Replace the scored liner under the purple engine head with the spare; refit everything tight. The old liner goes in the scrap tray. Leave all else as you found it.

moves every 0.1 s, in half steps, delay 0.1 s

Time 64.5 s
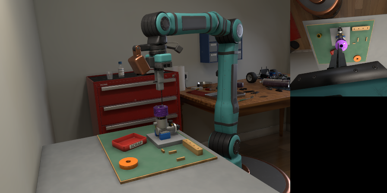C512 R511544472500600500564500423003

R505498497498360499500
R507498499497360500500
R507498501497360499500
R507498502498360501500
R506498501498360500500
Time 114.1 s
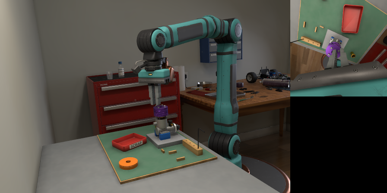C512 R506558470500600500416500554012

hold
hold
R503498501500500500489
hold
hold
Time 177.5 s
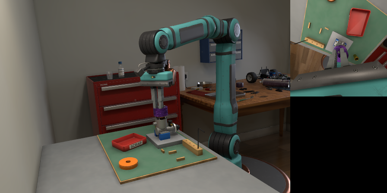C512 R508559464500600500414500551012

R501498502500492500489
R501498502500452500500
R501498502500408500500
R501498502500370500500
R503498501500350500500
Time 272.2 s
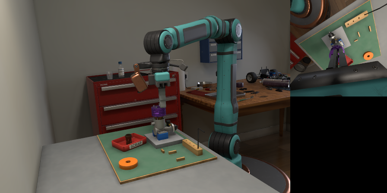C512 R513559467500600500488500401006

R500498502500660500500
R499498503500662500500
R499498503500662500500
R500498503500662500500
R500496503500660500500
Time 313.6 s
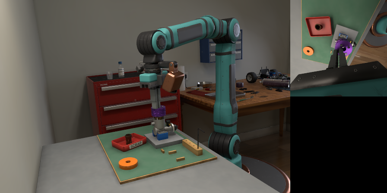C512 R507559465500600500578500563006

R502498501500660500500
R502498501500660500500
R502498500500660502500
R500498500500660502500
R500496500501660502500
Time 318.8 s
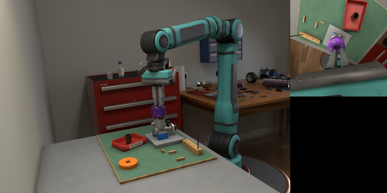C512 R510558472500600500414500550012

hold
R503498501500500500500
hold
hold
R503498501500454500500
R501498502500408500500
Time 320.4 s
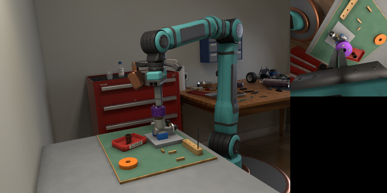C512 R510558473500600500488501401006

R500486500498340500500
R502486500498340500500
R502486501498340501500
R503486499497340501500
R502486501500340500500
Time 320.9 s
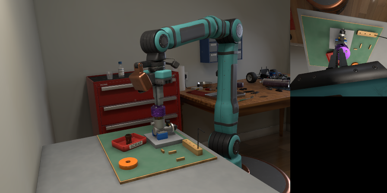C512 R509558473500600500579500439006

R503486500500340500500
R503484501500340500500
R502484500500340500500
R502484500498340500500
R502484500498340500500
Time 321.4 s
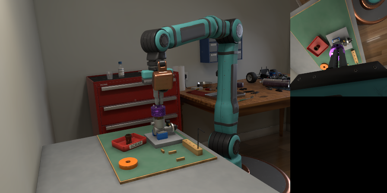C512 R509557472499600500593501537000

R502492501501340498500
R499496502501366498500
R500498500500410500500
R501498502500454500500
hold
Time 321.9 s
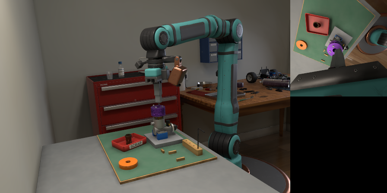C512 R509556472500600500539500592000

hold
hold
hold
hold
R501496502500500500516
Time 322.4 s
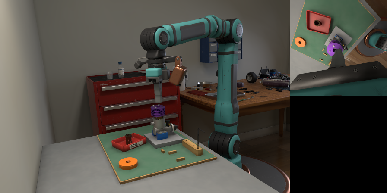C512 R509556472500600500537500593000

R501488502
R501480502
R503480501
hold
hold
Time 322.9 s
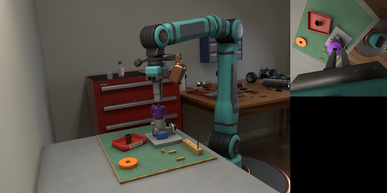C512 R509554472500600500537500593016

hold
hold
hold
hold
hold
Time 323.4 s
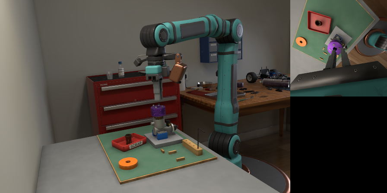C512 R510553472500600500537500593016

R501496504500522500534
R500496506500548500500
R500494511500586500500
R502494513500614500500
R502492515500634500500
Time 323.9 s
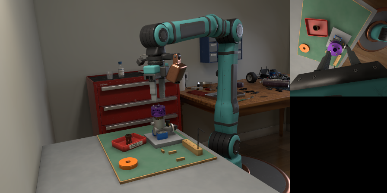C512 R509553473500600500566500575050

R503494516498644501500
R502494517499648502500
R500496516499650502500
R501498517500650500500
R500498516500650500500
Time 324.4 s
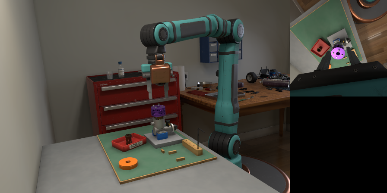C512 R509552476500600500600500491050

R501498516500650500500
R501498516500650500500
R501498515500650500500
R501498514500650500500
R501498514500650500500
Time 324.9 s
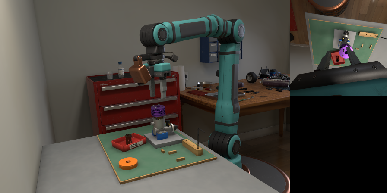C512 R509552479500600500548500412050

R501498514500650500500
R501498515500652500500
R502498516500652500500
R501500516500650500500
R501508516500650500500
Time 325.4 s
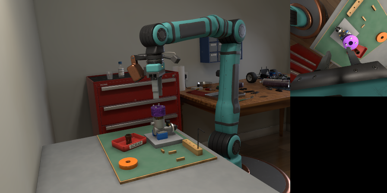C512 R509552481500600500454500411050

R501542515500648500500
R501578514500644500500
R502596513500624500500
R501590510502600501500
R502562507502564501500
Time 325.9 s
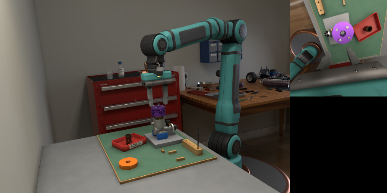C512 R509565484500600500402500478050

hold
R501512504500514500500
R502502502
hold
hold
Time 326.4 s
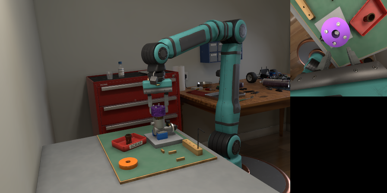C512 R509569484500600500400500494050

R502478498500488500461
R502454494500472500500
R501416488500450500500
R502394484500430500500
R502408478500408500500
R503436474500390500500
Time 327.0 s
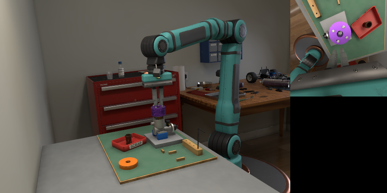C512 R509558482500600500405500469011

R501468470500376500500
R502486469500370500500
R501496467500370500500
R502504469500374500500
R502508473500392500500
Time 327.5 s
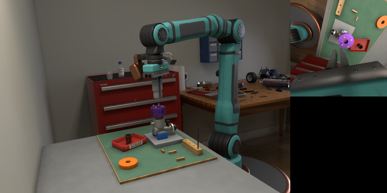C512 R509552477500600500456500410011

R501510480498416501500
R502508489498446500500
R502504496
hold
R502498500500496500500
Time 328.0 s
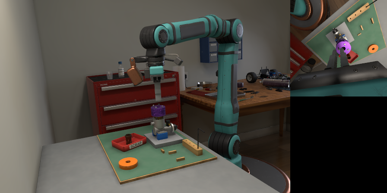C512 R509554473500600500500500400011

hold
hold
R502508502
R502518502
R502524502
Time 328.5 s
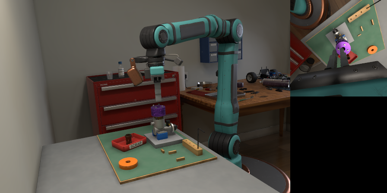C512 R509555473500600500501500400011

R502524502
R502518502
hold
hold
hold
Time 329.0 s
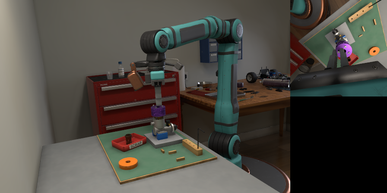C512 R509559473500600500501500400011

R502498500500500500489
hold
hold
hold
hold
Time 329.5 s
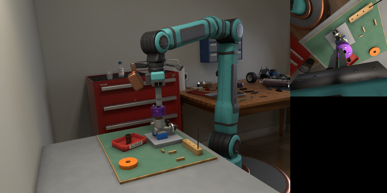C512 R510559473500600500501500400006

hold
R500494500
hold
R500492500
R502490500
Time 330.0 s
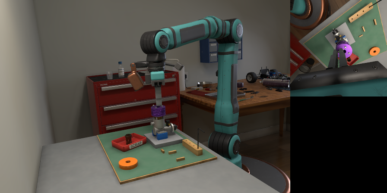C512 R509559473500600500501500400006

R502488500
R502488500
hold
hold
hold
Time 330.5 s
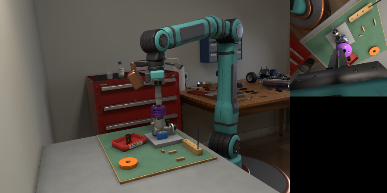C512 R509558473500600500501500400006

hold
R502498502
hold
hold
hold
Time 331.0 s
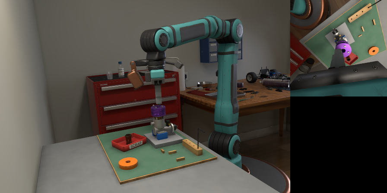C512 R509557473500600500501500400000

hold
R502486502500500500511
R502478502
R502476502
hold
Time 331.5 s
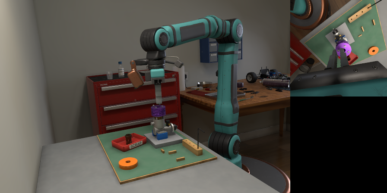C512 R510555473500600500501500400011

hold
hold
hold
R502508502
R504518502
R504526502
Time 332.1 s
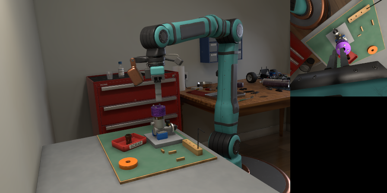C512 R510555473500600500501500400011

R504526502
R502518502
R502510502
hold
hold
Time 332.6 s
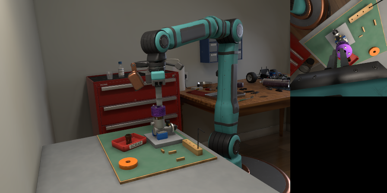C512 R510559473500600500501500400011

R502498502500500500489
hold
hold
hold
hold
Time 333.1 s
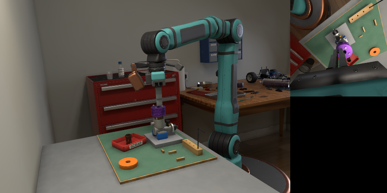C512 R510559473500600500501500400006

hold
hold
R502494500
hold
R502492500
hold
R502492502
R502492502498500500500
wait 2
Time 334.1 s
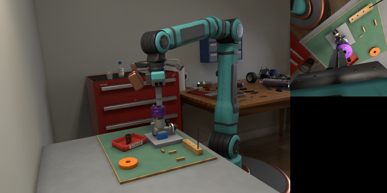C512 R510559473500600500501500400006

hold
R502494502500516500500
R502494502500530500500
R502494502500544500500
R502494502500550500500
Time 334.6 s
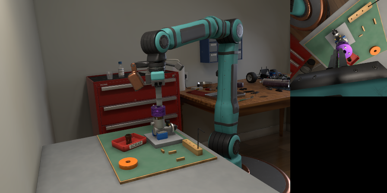C512 R510559473500600500493500400006

R502494502500554500500
R502494502500554500500
R502492501500554500500
R503494501500554500500
R503492501500554500500
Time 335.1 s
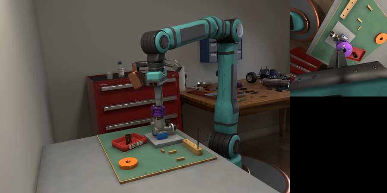C512 R510559473500600500460500408006

R503494501500554500500
R503494501500554500500
R503496501500554500500
R501498502500554500500
R501500501500550500500
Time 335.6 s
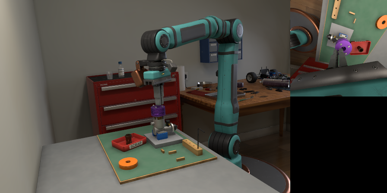C512 R510558473500600500431500428005

R501500501500538500500
R502498501
hold
hold
hold
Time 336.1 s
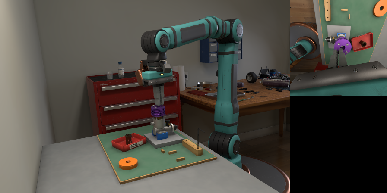C512 R510558473500600500418500443005

hold
R502498501500516500500
R502498501500530500500
R502498501500544500500
R502498501497550501500
R502498501497552501500
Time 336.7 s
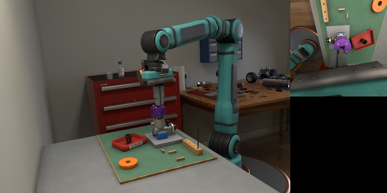C512 R510558473500600500410500456005

R502498501498554499500
R502498501500554500500
R501498502500554500500
R502498502500554500500
R502498502500552500500
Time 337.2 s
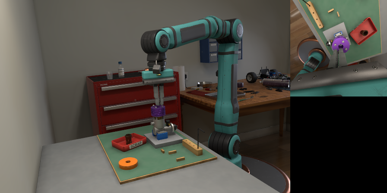C512 R510558473500600500401500489005

R502498502500552500500
R502498500500552500500
R502498500500554500500
R502498502500552500500
R500498502500538500500
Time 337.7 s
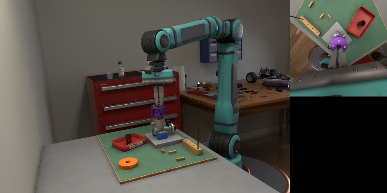C512 R510558473500600500402500520005

hold
hold
hold
R503496501
hold
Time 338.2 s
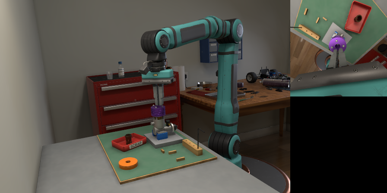C512 R510558473500600500407500536005

hold
hold
R501496502
R501494502
hold
R503494501
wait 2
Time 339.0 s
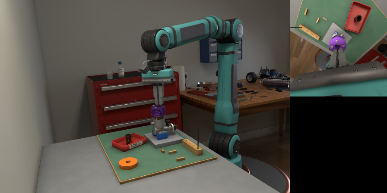C512 R510558473500600500407500536005

hold
R501498502
R501500502
R501504502
R501508502
R503510501
hold
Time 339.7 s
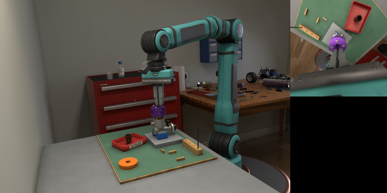C512 R510559473500600500407500536005

R501498502
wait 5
R503498501500500500510
R502498499500500500506
hold
hold
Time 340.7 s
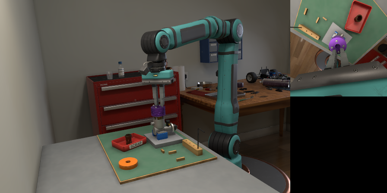C512 R510559473500600500407500536011

hold
R501486502498498501500
R501468504498492501500
R501462504500466500500
R503470503500430500500
R503482501500394500500
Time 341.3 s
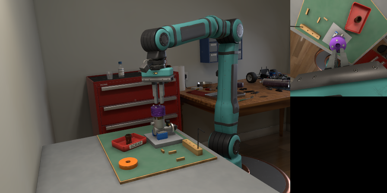C512 R510555473500600500404500529011

R502492500500372500500
R502496502500362500500
R502498502500358502500
R501498502499356502500
R502498501499356502500
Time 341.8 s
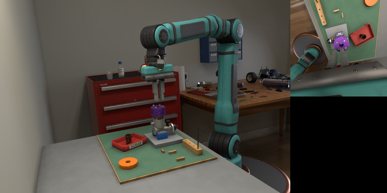C512 R510554473500600500414500449011

R502496501500356500500
R501498501500356500500
R501498502500356500500
R501498502498356501500
R502498502498356500500
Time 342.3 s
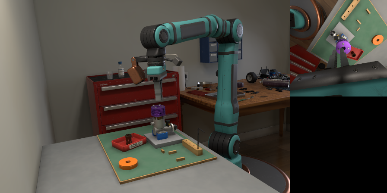C512 R510554473500600500490500401011

R502498502500356502500
R502498502500356502500
R501498503499356502500
R502498501500356500500
R501498501500356500500
